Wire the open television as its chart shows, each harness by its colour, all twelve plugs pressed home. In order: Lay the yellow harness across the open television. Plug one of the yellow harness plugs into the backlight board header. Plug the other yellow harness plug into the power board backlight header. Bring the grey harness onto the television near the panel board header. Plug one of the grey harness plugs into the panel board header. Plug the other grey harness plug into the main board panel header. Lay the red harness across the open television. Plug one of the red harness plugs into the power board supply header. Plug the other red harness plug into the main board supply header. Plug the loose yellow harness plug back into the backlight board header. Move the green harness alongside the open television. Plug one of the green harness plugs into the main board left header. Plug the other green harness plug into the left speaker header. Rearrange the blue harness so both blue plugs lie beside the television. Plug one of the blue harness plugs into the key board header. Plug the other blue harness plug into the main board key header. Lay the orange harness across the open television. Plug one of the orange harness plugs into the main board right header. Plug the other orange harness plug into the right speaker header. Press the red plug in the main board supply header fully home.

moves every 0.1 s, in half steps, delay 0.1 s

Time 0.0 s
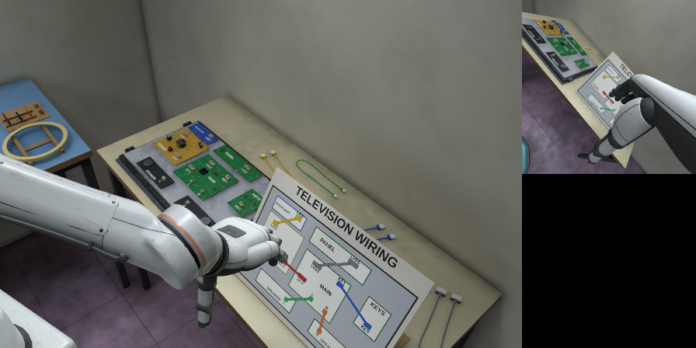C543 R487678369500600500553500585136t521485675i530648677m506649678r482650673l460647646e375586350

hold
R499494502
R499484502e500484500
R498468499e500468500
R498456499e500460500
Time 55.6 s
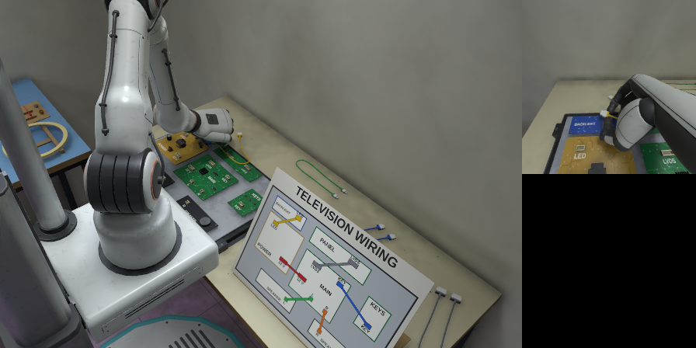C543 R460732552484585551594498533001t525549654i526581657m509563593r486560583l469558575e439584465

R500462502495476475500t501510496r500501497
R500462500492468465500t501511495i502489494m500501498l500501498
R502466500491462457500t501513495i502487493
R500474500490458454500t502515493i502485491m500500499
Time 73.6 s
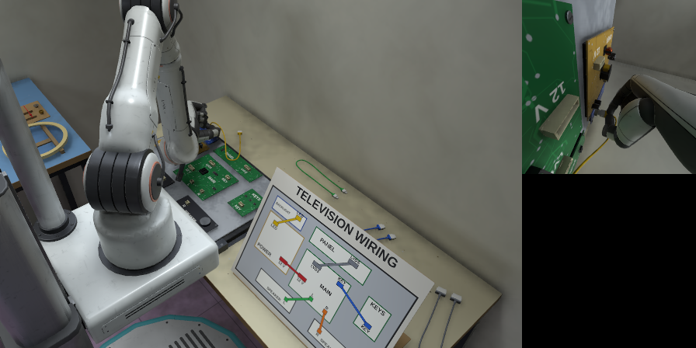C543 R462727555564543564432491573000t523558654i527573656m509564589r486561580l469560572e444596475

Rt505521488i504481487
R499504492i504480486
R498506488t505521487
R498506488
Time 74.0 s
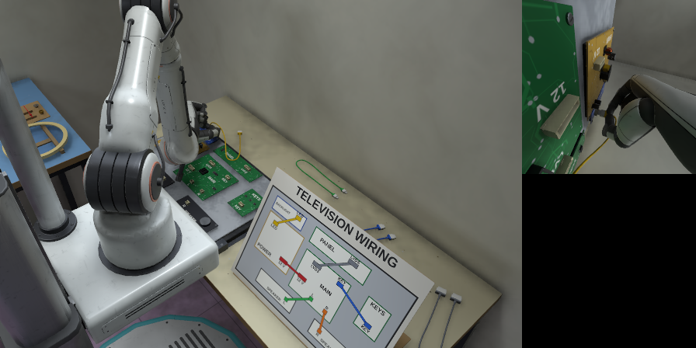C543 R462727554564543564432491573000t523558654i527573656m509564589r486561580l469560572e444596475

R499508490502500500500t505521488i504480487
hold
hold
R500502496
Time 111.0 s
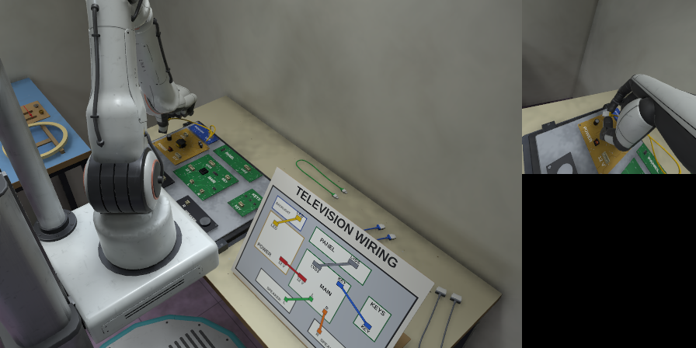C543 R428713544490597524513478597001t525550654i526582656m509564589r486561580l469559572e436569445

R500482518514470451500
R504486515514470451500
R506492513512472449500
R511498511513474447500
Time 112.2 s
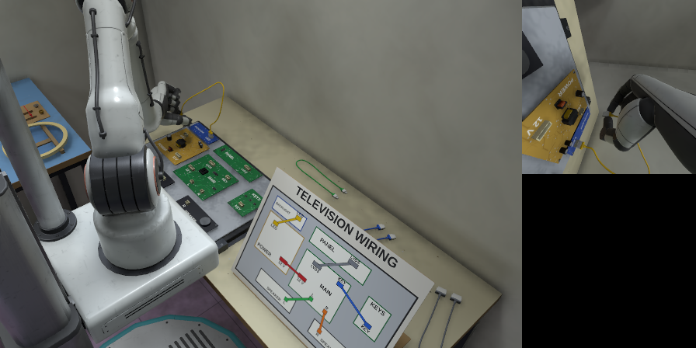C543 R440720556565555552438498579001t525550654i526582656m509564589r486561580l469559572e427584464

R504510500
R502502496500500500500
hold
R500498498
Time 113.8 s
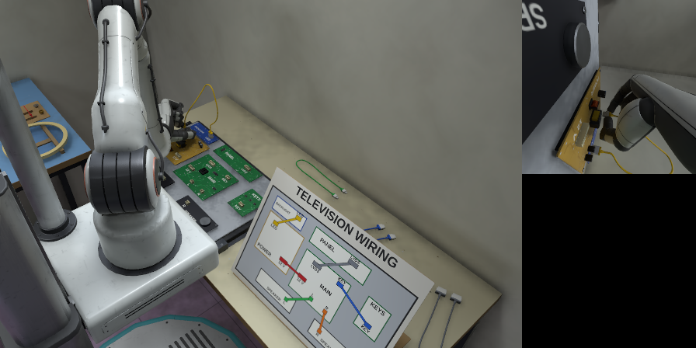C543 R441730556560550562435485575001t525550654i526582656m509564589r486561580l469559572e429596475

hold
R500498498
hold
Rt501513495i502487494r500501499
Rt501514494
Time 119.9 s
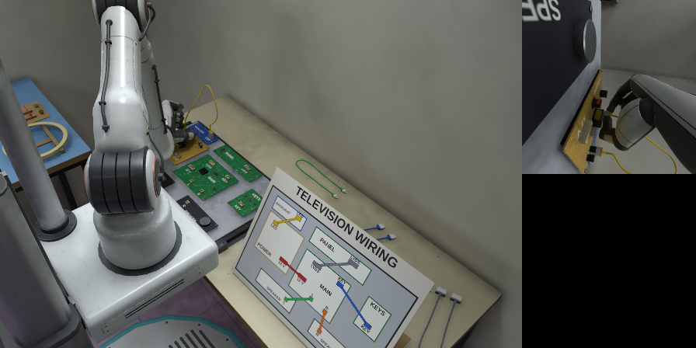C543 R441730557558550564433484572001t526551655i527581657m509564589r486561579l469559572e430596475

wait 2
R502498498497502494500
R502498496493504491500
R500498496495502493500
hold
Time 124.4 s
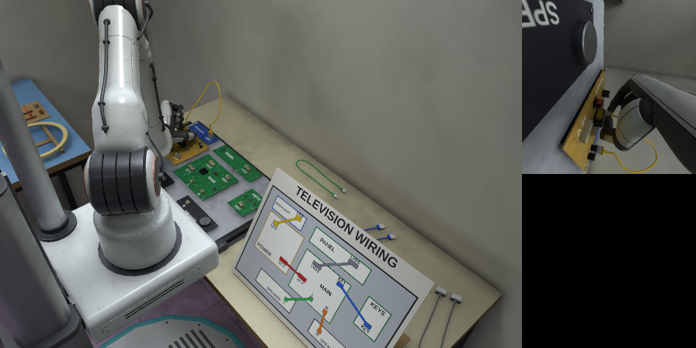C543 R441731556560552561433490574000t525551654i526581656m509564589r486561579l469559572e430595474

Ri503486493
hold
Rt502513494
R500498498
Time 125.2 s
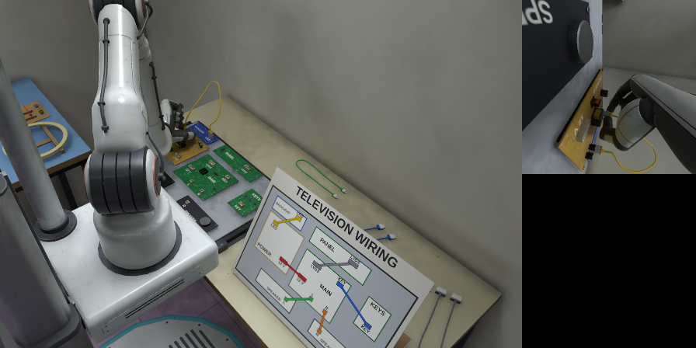C543 R441730556559553561433490574000t526551654i527582657m509564589r486561579l469559572e430594473

R502496500497496512500
R502498500495496511500
R502498500495496511500
R504498500497496512500
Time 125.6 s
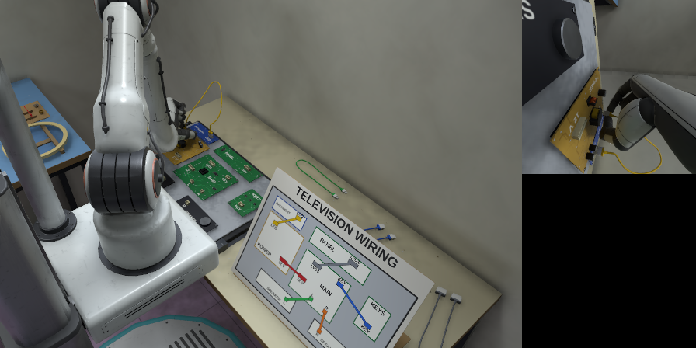C543 R441730557553559561432487572000t526551654i527582657m509564589r486561579l469559572e433592472

hold
R502498498500498502500
hold
hold
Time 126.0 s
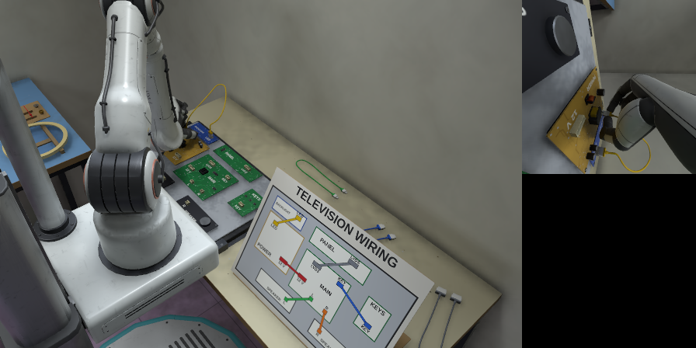C543 R441731557550562561431485571000t526551654i527582657m509564589r486561579l469559572e436591471

hold
hold
hold
R499500496
hold
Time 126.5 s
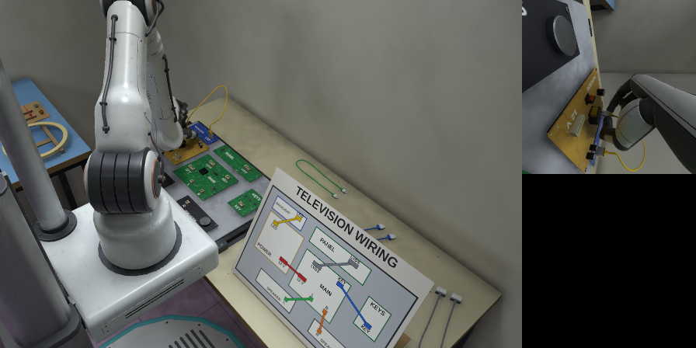C543 R441731557550562561431485571000t526551654i527582657m509564589r486561579l469559572e436591471

R500502498
R500502498
R500502498
R500504498
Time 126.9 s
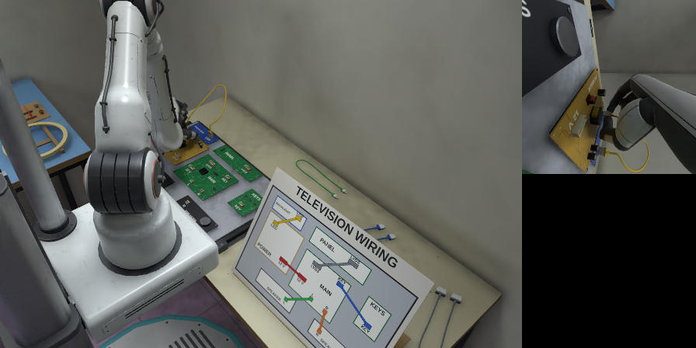C543 R441731557550562561431485571000t525551654i527582657m509564589r486561579l469559572e436592472

hold
R502502498
hold
R502504498
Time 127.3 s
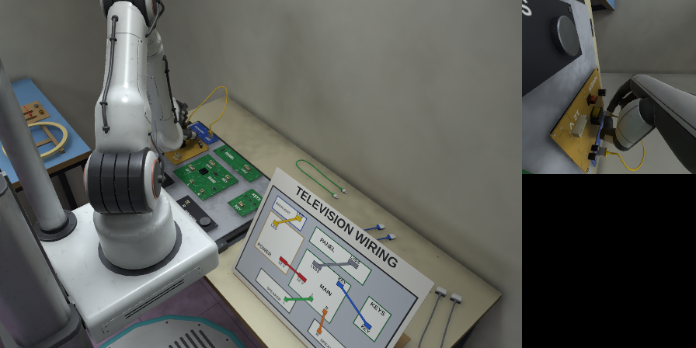C543 R441731557549562561431485571000t525551654i527582657m509564589r486561579l469559572e436592472

hold
R502502498
hold
hold
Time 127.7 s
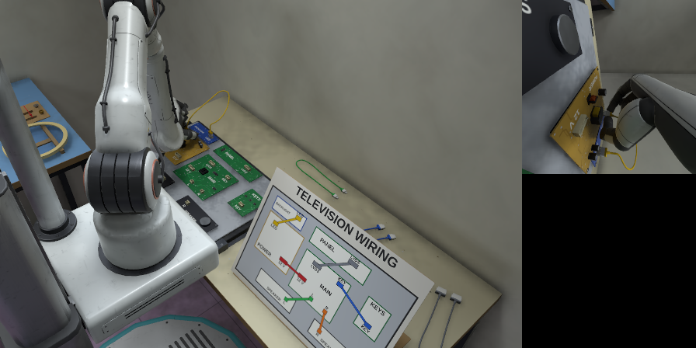C543 R441731557549562561431485571000t525551654i527582657m509564589r486561579l469559572e436592472

hold
hold
R500500496502500498500
R500498496505500495500
R500498496507500493500
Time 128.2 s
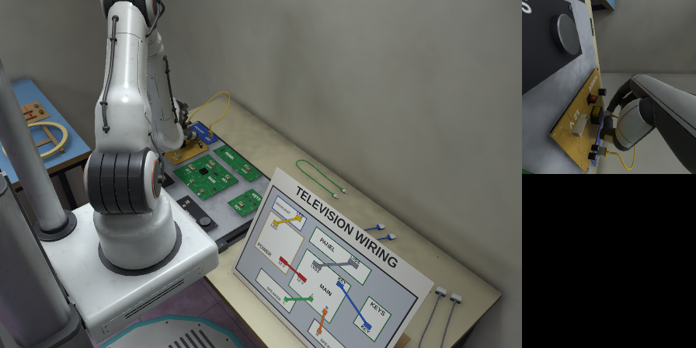C543 R441731557550561562431485571000t525551654i527582657m509564589r486561579l469559572e436592472

R501500494505500493500
R501500494503500494500
R502502496
R502504498
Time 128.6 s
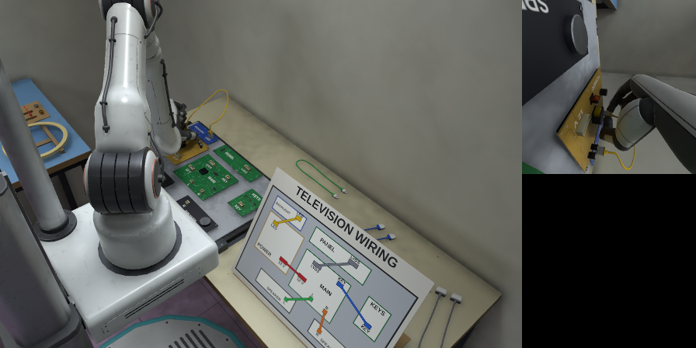C543 R441731556552557563430486570000t526551654i527582657m509564589r486561579l469559572e435593473

R502504498
hold
hold
R502500496
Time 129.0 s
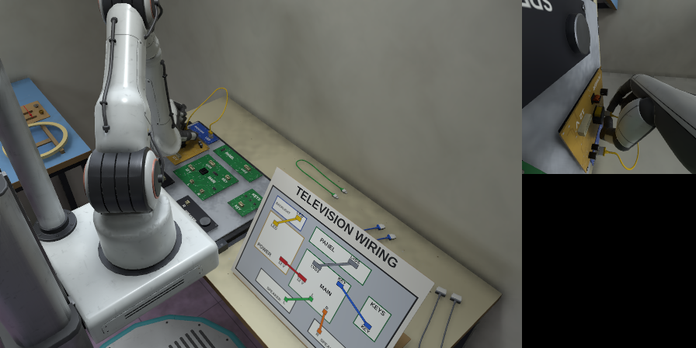C543 R441731556552557563430486570000t525551654i527582657m509564589r486561579l469559572e435594474

R502498498
R502496498502502498500
R502496498504500497500
R502496498502500496500
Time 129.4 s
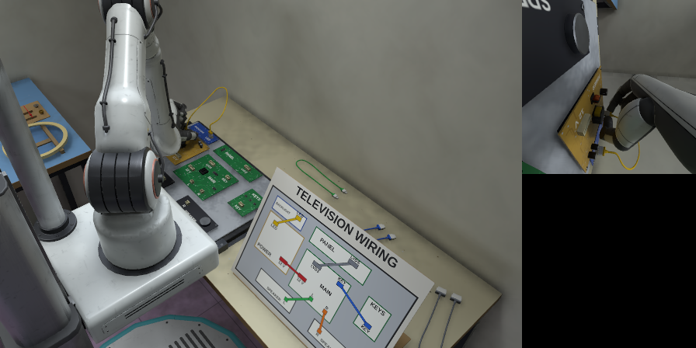C543 R442731556553556564431486571000t526551654i527582657m509564589r486561579l469559572e434594474

R502498500502500496500
R500500500
R500504498
R502504498t502512495i502486492
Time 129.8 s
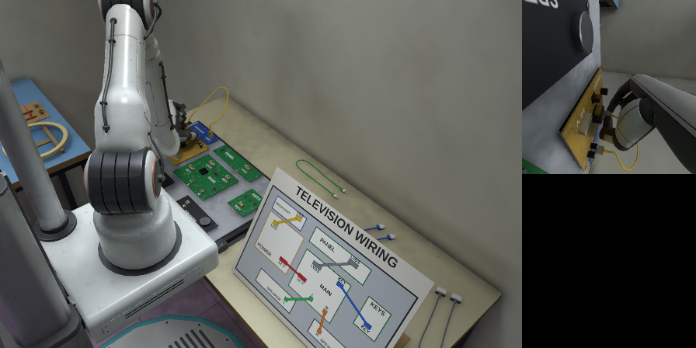C543 R442731557554554565430486570000t526551654i527582657m509564589r486561579l469559572e434595474

R502506498
hold
hold
hold
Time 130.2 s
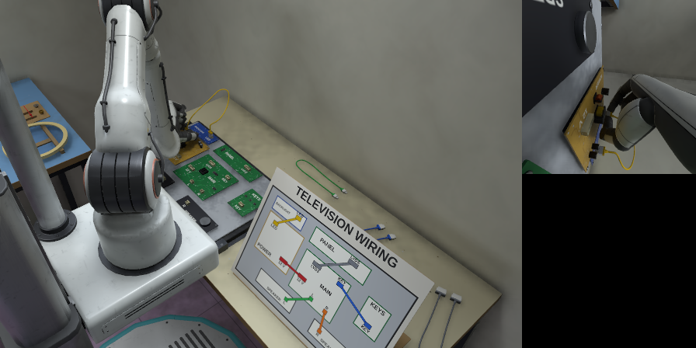C543 R442731557554554565430486570001t525551654i526581656m509564589r486561579l469559572e434595475

hold
hold
R500502496
R499502496
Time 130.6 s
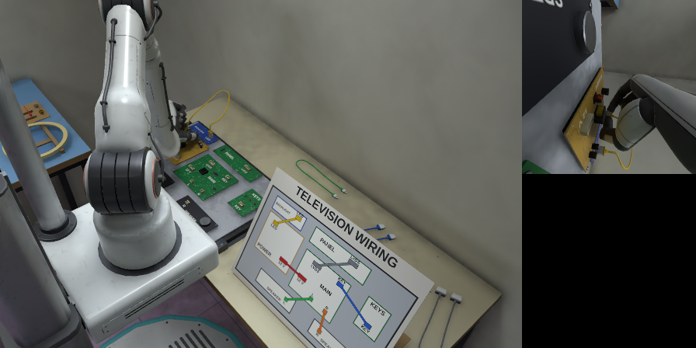C543 R442731557554554565430486570001t525551654i526581656m509564589r486561579l469559572e434595474

R497502496
hold
R499502496
R497502496
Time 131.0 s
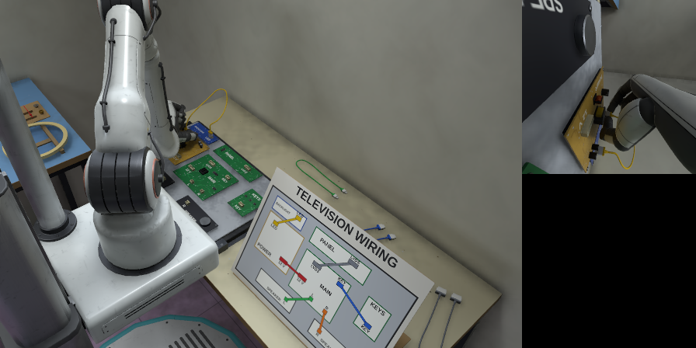C543 R441731556554554565430486570001t525550654i526581656m509564589r486561579l469559572e433595474

hold
R499504496
hold
hold
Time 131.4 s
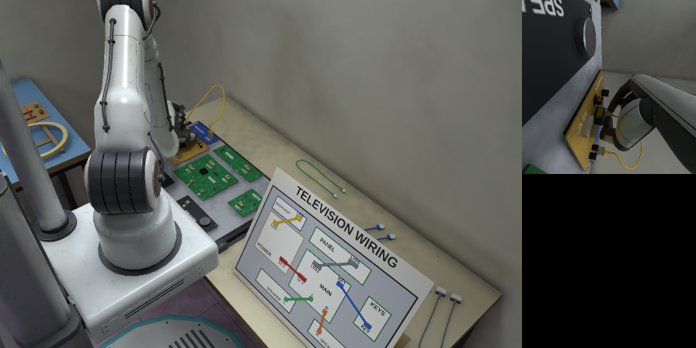C543 R441731556554554565430486570001t525550654i526581656m509564589r486561579l469559572e433595474

hold
hold
hold
hold
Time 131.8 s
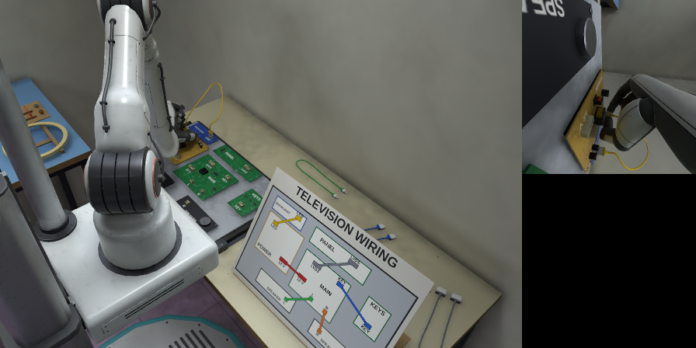C543 R441731556554554565430486570001t525550654i526581656m509564589r486561579l469559572e433595474

hold
hold
hold
hold
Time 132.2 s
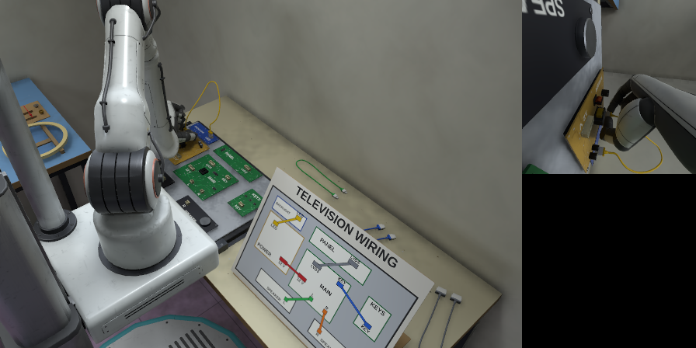C543 R441731556554554565430486570001t525550654i526581656m509564589r486561579l469559572e433595474

hold
hold
hold
hold
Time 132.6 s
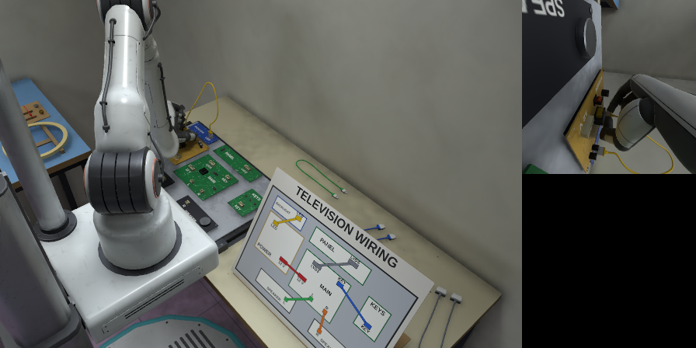C543 R441731556554554565430486570001t525550654i526581656m509564589r486561579l469559572e433595474

hold
hold
R500506498502500502500
R500510498504500502500t504519492i503481489
R500514496506500503500t505520491i504480488
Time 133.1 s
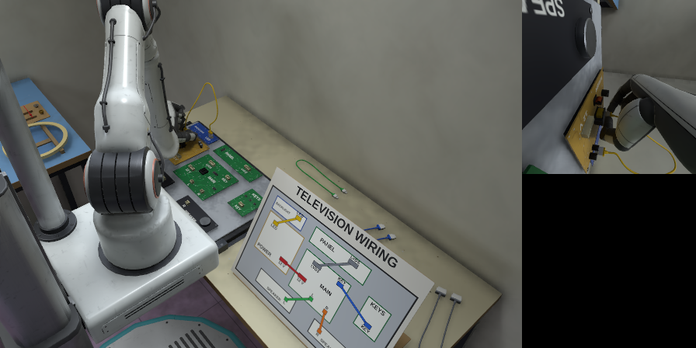C543 R441731556554554565430484570001t524551654i527581656m509564589r486561579l469559572e433596475

R501516494505500505500i502479487
Rt507519492
Ri504480488
hold
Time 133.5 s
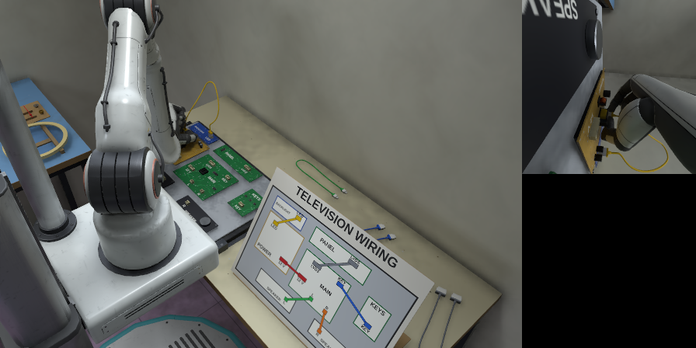C543 R441732556552553567431481569000t522551653i526581656m509564589r486561579l469559572e434598476

R502508498
Rt508519492i503479487
hold
hold
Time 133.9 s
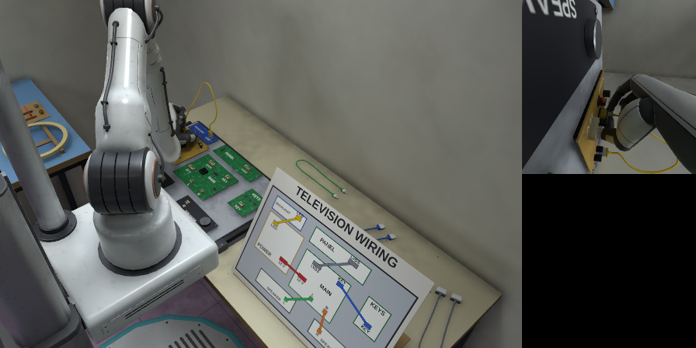C543 R441733556552553567431481570000t523551653i526581656m509564589r486561579l469559572e434598476

Ri504480488
hold
hold
hold
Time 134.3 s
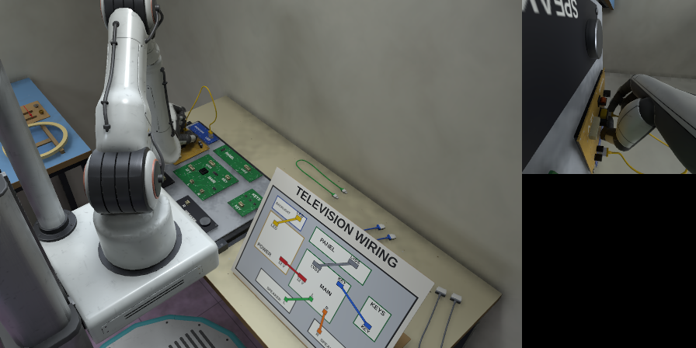C543 R441732556552553567431481569000t524551653i528581656m509564589r486561579l469559572e434598476

hold
hold
hold
hold
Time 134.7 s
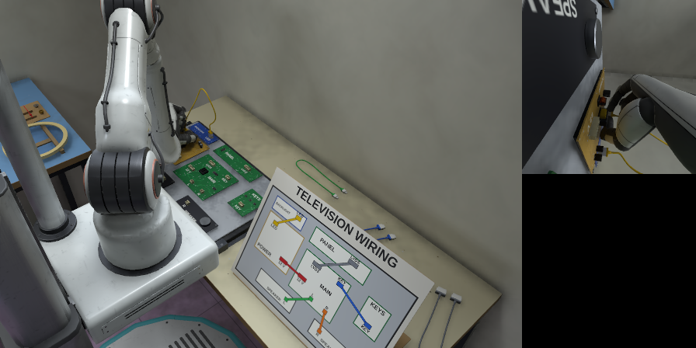C543 R441732556552553567431481570000t524551653i528581656m509564589r486561579l469559572e434598476

hold
R500506498495500495500t507516494i502483490m500501499
R500502498489500491500t507512496i501486493l500500499
R498500498t505509498i498489494
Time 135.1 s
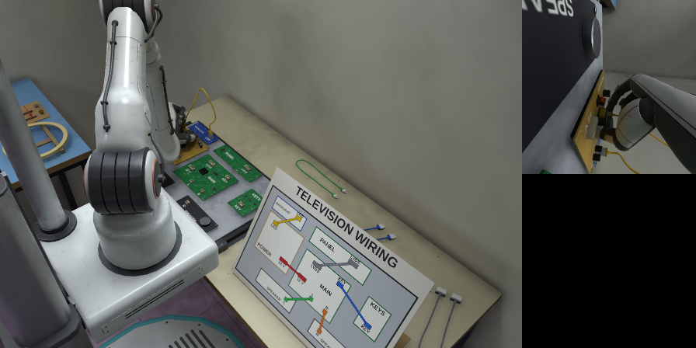C543 R441732556554554565430486570000t526551653i531581656m509564589r486561579l469559572e433596475

R499500496t503507498i496491495
R500498498500500498500t502507498i499493497l501500500
R500496500t501506498i501495498
hold
